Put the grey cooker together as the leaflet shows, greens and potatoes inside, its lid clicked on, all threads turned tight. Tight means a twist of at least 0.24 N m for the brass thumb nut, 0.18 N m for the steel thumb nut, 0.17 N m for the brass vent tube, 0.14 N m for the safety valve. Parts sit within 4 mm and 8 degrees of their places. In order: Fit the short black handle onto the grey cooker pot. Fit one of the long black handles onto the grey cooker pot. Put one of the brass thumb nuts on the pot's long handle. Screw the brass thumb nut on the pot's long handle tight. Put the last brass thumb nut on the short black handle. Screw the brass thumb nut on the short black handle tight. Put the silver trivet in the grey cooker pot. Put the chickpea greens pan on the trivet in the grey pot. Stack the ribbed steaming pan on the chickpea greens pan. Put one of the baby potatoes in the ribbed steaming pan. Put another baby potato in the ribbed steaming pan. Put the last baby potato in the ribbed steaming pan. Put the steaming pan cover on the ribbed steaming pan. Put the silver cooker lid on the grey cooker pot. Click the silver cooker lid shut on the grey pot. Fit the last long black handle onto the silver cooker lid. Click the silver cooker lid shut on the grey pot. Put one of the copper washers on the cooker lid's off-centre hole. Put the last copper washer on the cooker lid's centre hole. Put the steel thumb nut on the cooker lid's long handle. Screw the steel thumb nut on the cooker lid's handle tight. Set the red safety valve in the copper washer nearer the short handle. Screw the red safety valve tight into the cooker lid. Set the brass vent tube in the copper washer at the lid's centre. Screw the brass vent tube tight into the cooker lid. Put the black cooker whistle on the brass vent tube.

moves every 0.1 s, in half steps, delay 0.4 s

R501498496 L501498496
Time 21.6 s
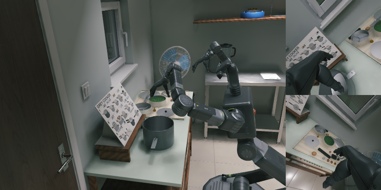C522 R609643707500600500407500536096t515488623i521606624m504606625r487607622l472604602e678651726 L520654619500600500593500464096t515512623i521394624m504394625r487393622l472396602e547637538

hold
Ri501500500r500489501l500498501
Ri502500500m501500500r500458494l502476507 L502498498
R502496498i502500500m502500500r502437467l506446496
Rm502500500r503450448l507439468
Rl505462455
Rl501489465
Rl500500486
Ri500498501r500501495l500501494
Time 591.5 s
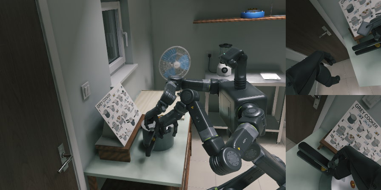C522 R502677549500600499405501531013t516527624i515565625m507544563r490542556l478542551e545634622 L521652490501600500600500505045t515483624i524424625m506423626r490459566l479461560e575655440

R502496502500440500500t500498500i500502500
R502498500498410500500t500497500i500503500e505500581
R504498501498390500500
R504498503498384500500
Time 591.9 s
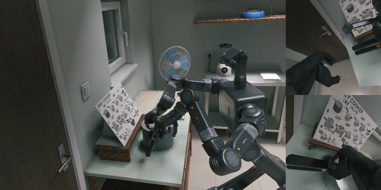C522 R502677549500600500417500555015t515525624i515567625m507544564r490541556l478542551e545629611 L521652490501600500600499505045t515483624i524424625m506423626r490459566l479461560e575655441

R504498501498386500500t500498500i500501501m500500504r500500503l500498504
R504498501498390500500i500502501m500500506r500499503l500499503e514520562
R502496500498398502500m500500506r500499507l501498504
R502494500498404502500i500501500m500500506l501499504
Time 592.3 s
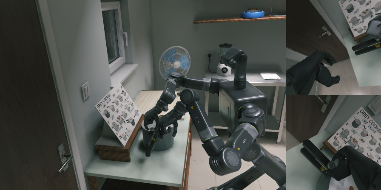C522 R502677549500600501400500495019t516522624i515570625m507544564r490541556l478542551e546629625 L521652490501600500600499505045t515483624i524424625m506423626r490459566l479461560e575655441

R502498502498406500500t500502500i500497500m500500505r500500506l501499505
R502498502496404499500t500506500i500494500
R502498500498404500500l500500502
R502498500498422500500t500501500i500497500e486540452
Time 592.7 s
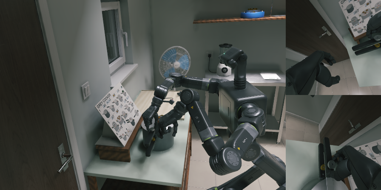C522 R502677549500600501431501428022t516521624i515572626m507543570r490540562l479539555e549634638 L521652490500600500600500505045t515483624i524424625m506423626r490459566l479461560e575655440

R504500501498458500500t500505499i501492498m500500499r500500499l500500499
R504500503500506500500t499503500i500499500m499500500r500501500l501500500
R501500504502554500500l501500500
R501500504500586500500t499503500i499501500l500500501
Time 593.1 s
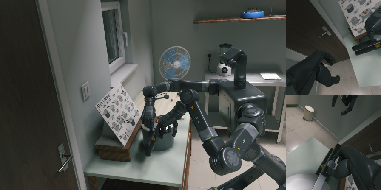C522 R502677549500600501490501401015t516526625i515567626m507543574r490540566l479539560e547642636 L521652490501600500600499505045t515483624i524424625m506423626r490459566l479461560e575656440

R502498502500596502500
R502496500500594502500t501503499i500498499e506448513
R502498500500592500500r500499500
R500498500500596500500
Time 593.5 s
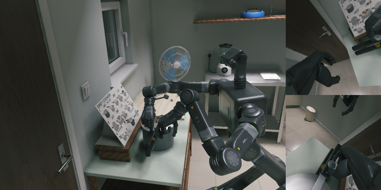C522 R502677549501600501476501403014t514526625i515567626m506543574r490541566l479539559e547645635 L521652490501600500600499505045t515483624i524424625m506423626r490459566l479461560e575655440

R500498500500602500500i500497499e492460455
R500496502500612502500
R502496502500618500500t502504499i500497499
R502498500500624500500t503510498i501492498m500500498r500501498l500500498e488480393
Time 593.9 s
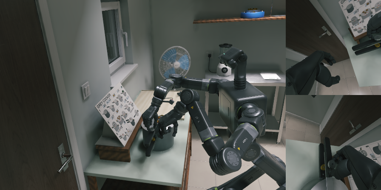C522 R502677549501600501421501439013t514527624i515567626m506543574r490540566l479539560e548636639 L521652490501600500600499505045t515483624i524424625m506423626r490459566l479461560e575656440

R500498500502622500500t503512497i501490498r500500498l501500498
R502494500502586500500t501505499i500497499m500500499r500500499l500500499
R502494500502542500500t501500500i500502500m500500501r500500501l500500501
R502494502500498500500t501498500i500503500r500500502
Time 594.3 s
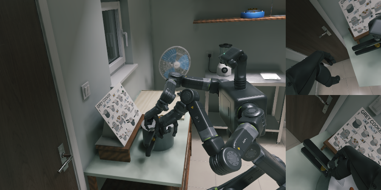C522 R502677549501600499401501513014t513526624i515566625m506543574r490540566l479539560e546630627 L521652490501600500600500505045t515483624i524424625m506423626r490459566l479461560e575655440

R502496502500466498500t502498500i500503500m500500501
R502498502500434498500t501498500i500503500l500500501e502496557
R504498501500406498500t501498500i500503500
R504498503498388500500t500498500
